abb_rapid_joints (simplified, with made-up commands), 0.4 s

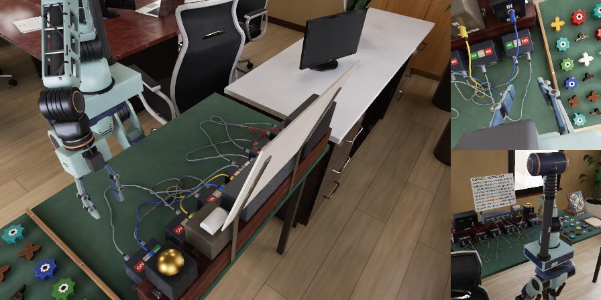R joints 24 30 -16 101 21 42 -51, 479 -297 177, 19 -1 -98, -2 -100 1, 60. Torso joints 385. Base. Camera 1016 -535 833, -43 60 -67, 79 61 3
MoveAbsJ [24.1,30.3,-15.9,101.5,20.9,42.0,-51.1], v10, fine, tool0;
g_MoveTo 59.7;
Set_torso [384.5];
Set_base [0.0,0.0,0.0];

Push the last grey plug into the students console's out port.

MoveAbsJ [21.8,19.4,-18.2,108.5,16.6,46.4,-48.5], v200, fine, tool0;
Set_base [-0.1,0.0,0.0];
